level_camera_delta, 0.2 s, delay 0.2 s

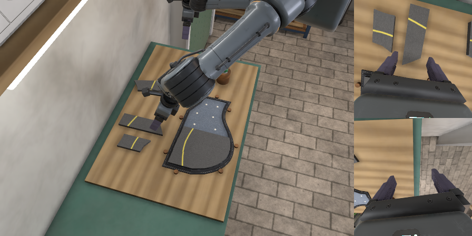R 70 976 1306, -5 100 -1, 13 2 99, 94. L -46 1036 834, -33 94 10, 28 0 96, 76. Base. Camera 1111, 2 78 63, 100 -3 0

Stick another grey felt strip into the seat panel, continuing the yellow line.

R500500500 L432508519500499499500 B500500500
